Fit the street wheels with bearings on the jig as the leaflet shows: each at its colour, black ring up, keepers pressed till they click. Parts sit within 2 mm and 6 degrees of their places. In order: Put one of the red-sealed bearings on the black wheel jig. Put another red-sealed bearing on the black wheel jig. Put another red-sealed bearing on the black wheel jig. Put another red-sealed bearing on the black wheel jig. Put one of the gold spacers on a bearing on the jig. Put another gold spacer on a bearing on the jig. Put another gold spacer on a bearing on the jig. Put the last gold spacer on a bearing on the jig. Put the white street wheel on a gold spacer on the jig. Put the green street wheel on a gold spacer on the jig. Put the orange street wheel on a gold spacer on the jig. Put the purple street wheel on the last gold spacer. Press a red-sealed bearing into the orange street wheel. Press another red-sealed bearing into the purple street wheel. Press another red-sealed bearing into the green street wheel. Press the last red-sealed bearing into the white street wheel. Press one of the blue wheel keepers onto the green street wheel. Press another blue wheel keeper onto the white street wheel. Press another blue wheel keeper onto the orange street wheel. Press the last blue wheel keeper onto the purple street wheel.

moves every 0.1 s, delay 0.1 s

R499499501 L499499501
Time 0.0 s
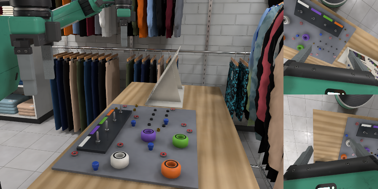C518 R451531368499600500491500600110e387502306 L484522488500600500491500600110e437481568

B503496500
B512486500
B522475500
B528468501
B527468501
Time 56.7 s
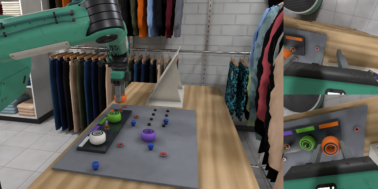C518 R479583497500600500522500598052e475498408 L471574541500600500521500598035e405510606

R499511499 L499499498
R499517499
R500519499
R500519499
R499516499
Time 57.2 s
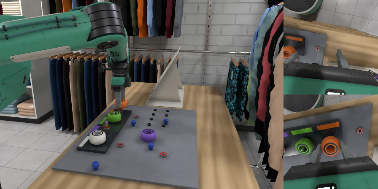C518 R480590497500600500522500598052e476502409 L471574541500600500521500598035e405510606

R498512500
R499507499
R499503499
hold
hold
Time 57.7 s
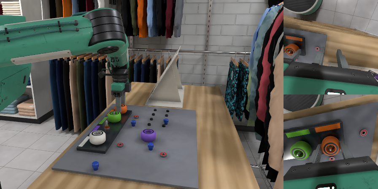C518 R479595497500600500522500598052e476505410 L471574541500600500521500598035e405510606

hold
R499499499500500500511
hold
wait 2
R500494499
R499484499
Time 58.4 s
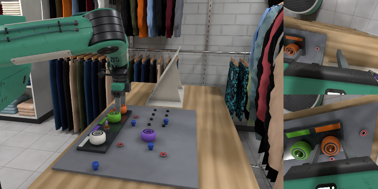C518 R479595497500600500522500598063e476505410 L471574541500600500521500598035e405510606

R500475497 L501502496
R501471496 L504508491
R506477486e500487486 L510517482
R515487470e502489473 L517527473
R523496456500500500505 L520532468
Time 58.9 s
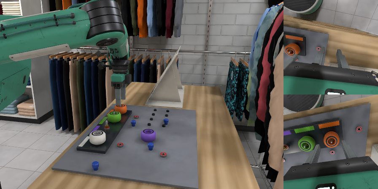C518 R480584495500600500522500598063e476499406 L473577537500600500521500598035e409510604

R527500449 L519532468
R526502448 L515527475
R526503448 L509520485e518506489
R527503448 L504511493
R527503448 L501504497
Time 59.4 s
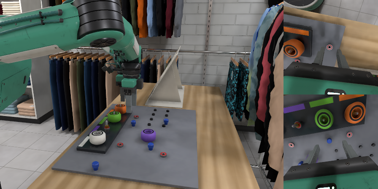C518 R494585470500600500522500598068e477498383 L481593524499600500521500598035e425515595

R526503449e495503462 L499500498
R525503452e494503466 L499499499
R520504461e495504474
R513507474
R506506487
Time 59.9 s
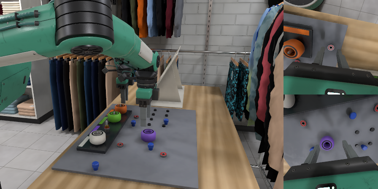C518 R506587445500600500522500598068e474500364 L482594523500600500521500598035e426515595

hold
hold
R499499499
R499499499
R499503499
R499509500
